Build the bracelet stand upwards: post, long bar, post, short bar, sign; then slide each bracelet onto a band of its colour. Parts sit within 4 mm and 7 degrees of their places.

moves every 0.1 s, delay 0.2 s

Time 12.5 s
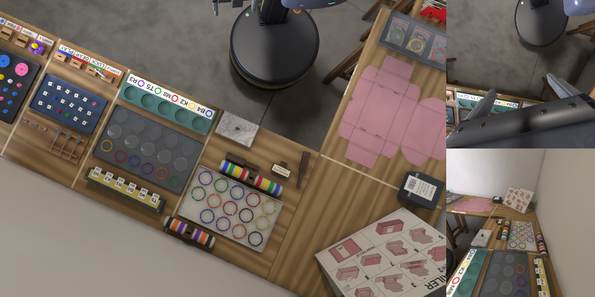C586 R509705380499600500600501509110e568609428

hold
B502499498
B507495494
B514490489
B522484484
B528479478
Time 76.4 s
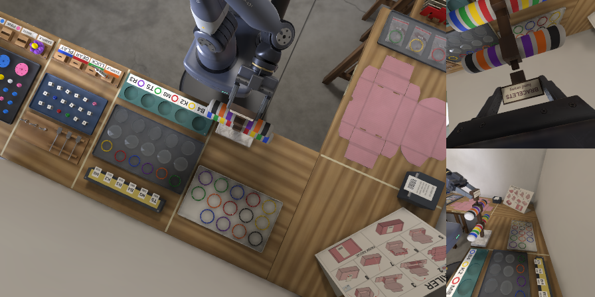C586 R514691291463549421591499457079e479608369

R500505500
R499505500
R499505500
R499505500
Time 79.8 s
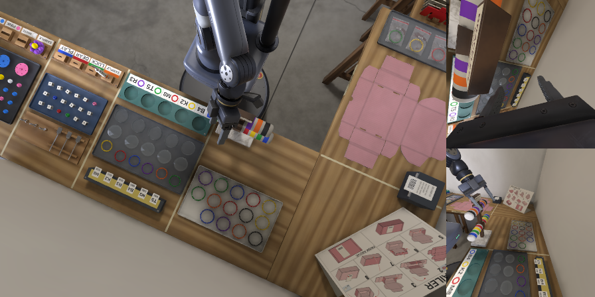C586 R491700273478582448520452415072e492607375

R473528462501519480500
R473530462500519480500
R473530462500519480500
R474531462500519480500
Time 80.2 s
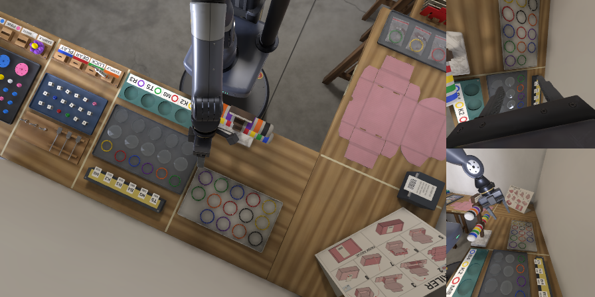C586 R479711257490588454481453414072e493607350

R475531462500518480500
R475531462499518479500
R475531462499518479500
R475530462499518479500
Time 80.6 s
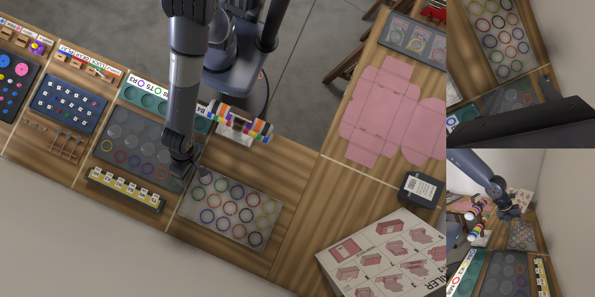C586 R468724240505588454444464425072e483614325

R476530462498518479500
R476530463497518479500
R478527467497515481500
R482522472497513484500
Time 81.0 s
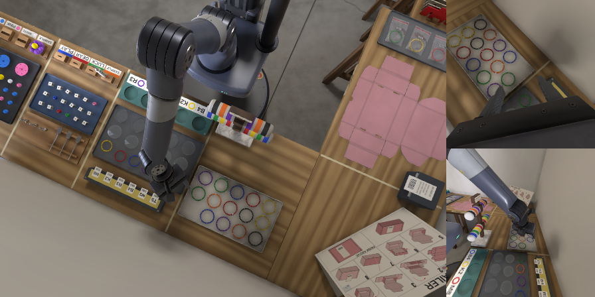C586 R455739221521582447416488447072e470628307

R488516480498509488500
R492510488498506492500
R497504495499503496500
hold
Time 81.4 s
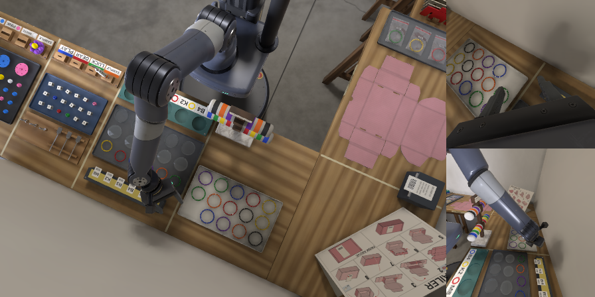C586 R450745214527577442409500458072e462638299

hold
R500500501
B500501500
R500499501 B498507500
B494518501
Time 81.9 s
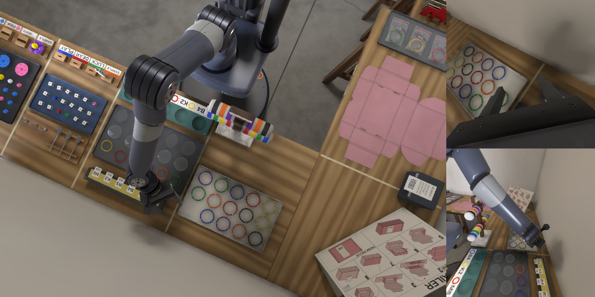C586 R449745213527576442409501459072e461639298

B490531501
B486543501
B483552502
B481556502
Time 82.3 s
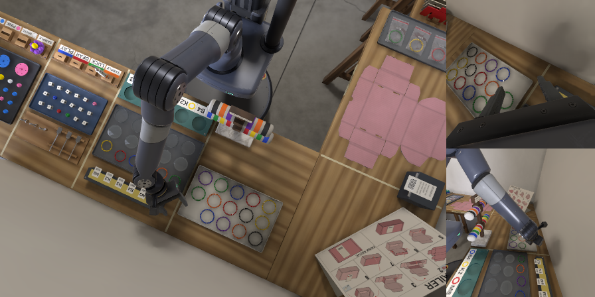C586 R459745212527576442409501458072e474639297

B481558502
B482556502
B483553502
B485546502
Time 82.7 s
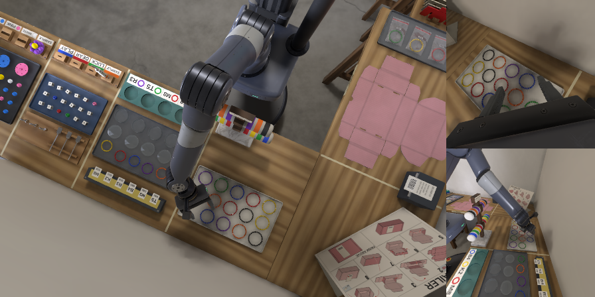C586 R487745208528576442409501458072e501639293

B488536502
B492524501
B497511500
hold
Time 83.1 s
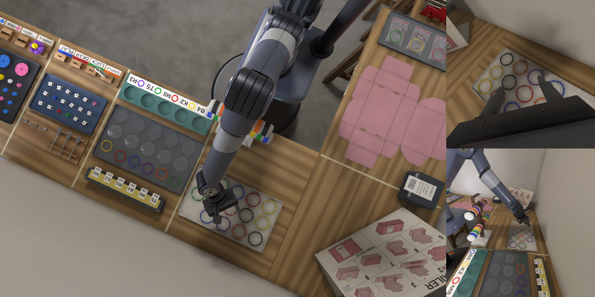C586 R507745206528577442410500457072e518639291

hold
hold
hold
hold
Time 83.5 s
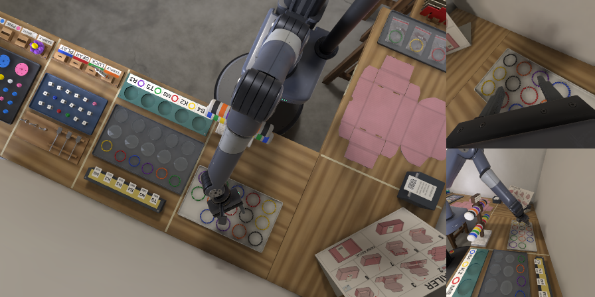C586 R508745205528576442410501457072e519639291

hold
R499509502
R497520503
R495532503
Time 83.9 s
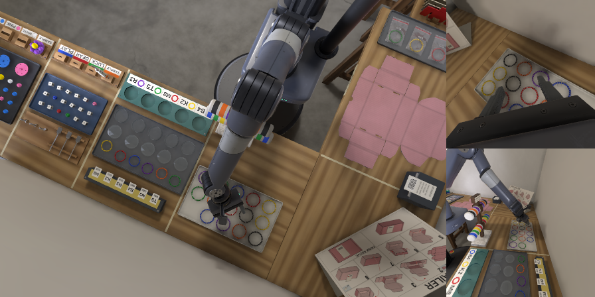C586 R508747206528577442410500457072e518640290

R495538504
R497533504500500501500
R499523503
R500511501
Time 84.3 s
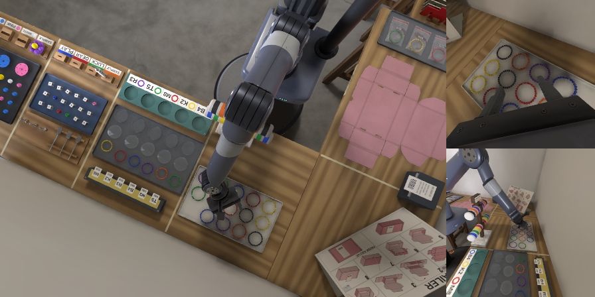C586 R506762207528577442410500457072e514649285

hold
hold
hold
hold
hold
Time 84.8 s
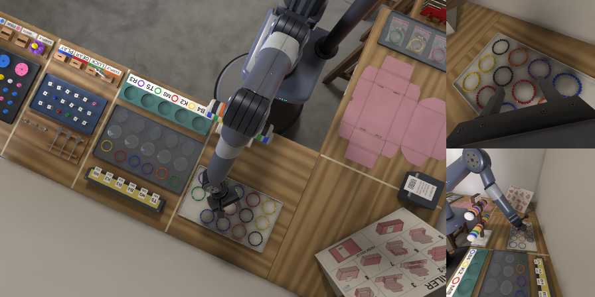C586 R506765207527577442410500457072e514651284

R500498502
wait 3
R501506501
R501513502
R501516501
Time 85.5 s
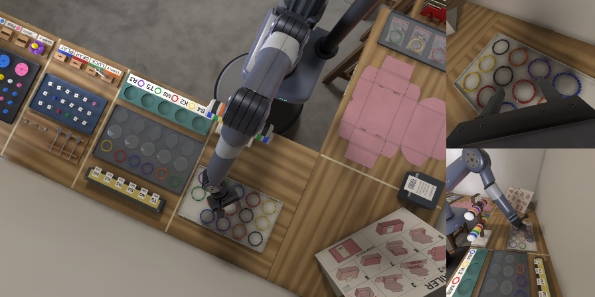C586 R506765207527577442410500457072e514651284

R500514501
R500511501
R500508501
R500505501
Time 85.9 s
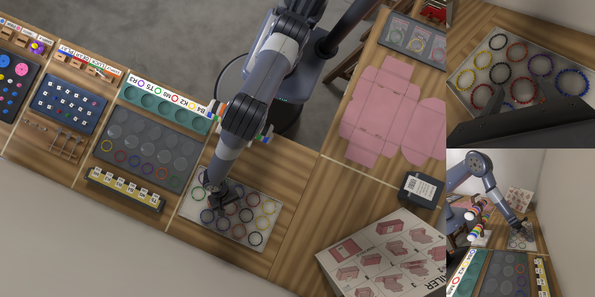C586 R506771207527577442410500457072e513656281

R500501501
hold
R500500501500501499486
hold
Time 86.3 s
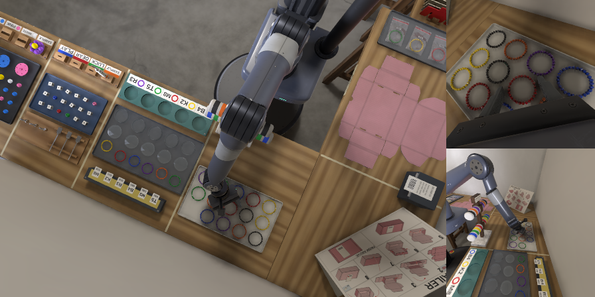C586 R506773207527577442410500457072e512657281

R500500501500500500500
hold
hold
hold
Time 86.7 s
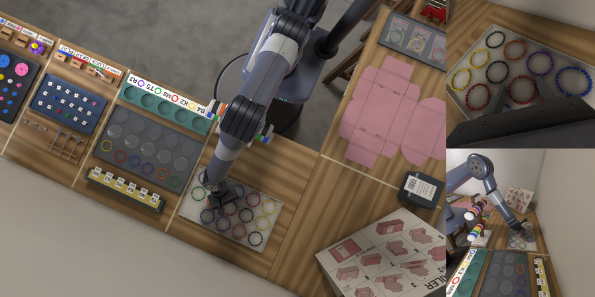C586 R506773207527576441409500458063e512657281

R501491502
R500482505501501498500
R494477514502504494500
R487479525503508490500
R482480536504512486500
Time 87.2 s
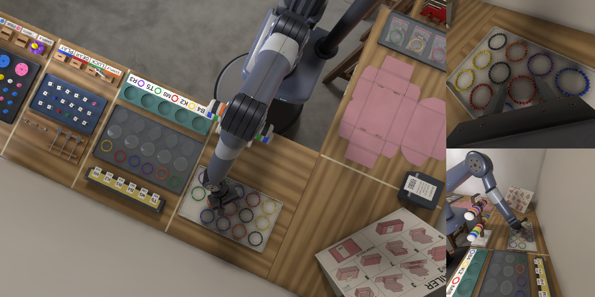C586 R506768208528576442409502459063e512652284

R479481544505515482500
R476481548506517480500
R475481550507517480500
R476482550506517480500
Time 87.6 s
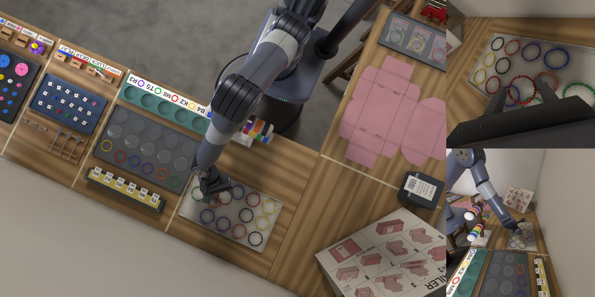C586 R498760225534573440406526479063e504644296

R476483550506517480500
R476484551506517479500
R476485550505517479500
R477487549504517480500
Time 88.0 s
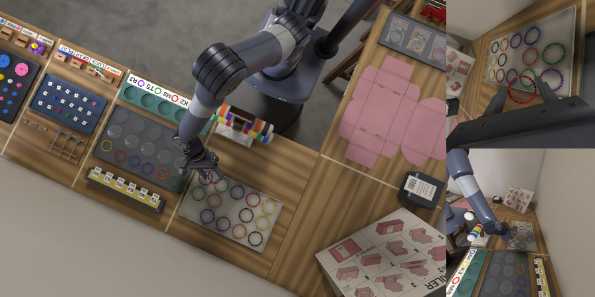C586 R487752247539567437416554506063e495639311

R478489548504516479500
R479490547503515478500
R479491546502515478500
R482493547502515477500
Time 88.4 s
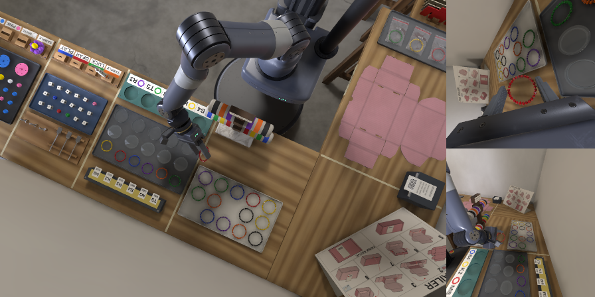C586 R477747268543558430442576528063e486638326

R486495546501514477500
R492496547501512477500
R499497546501511477500
R507497541500509478500
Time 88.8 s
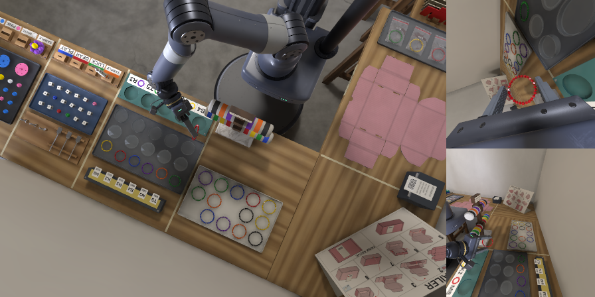C586 R470744289544544422479590538063e478643343

R512497533500507481500
R514498521500505486500
R514499511500503492500
R509499503500501497500
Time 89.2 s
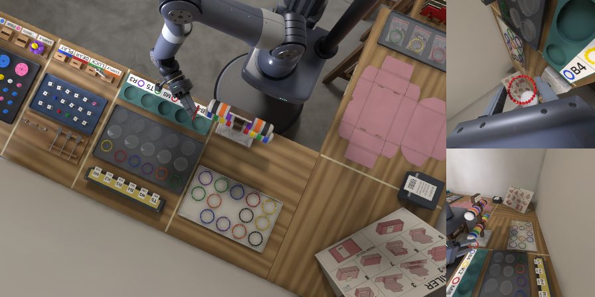C586 R474743306544529415515591539063e475646355

R503499500500500499500
hold
hold
hold
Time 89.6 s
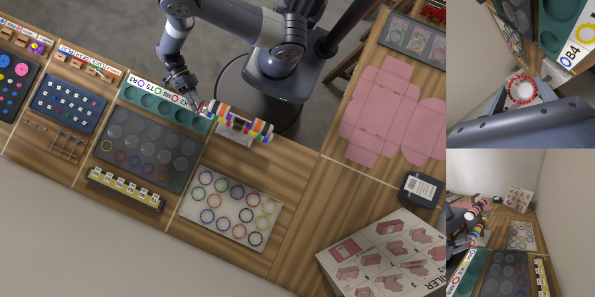C586 R476743307545527415518590539063e475646356

hold
hold
R501500499
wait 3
R506501500
R511502499
R512502497
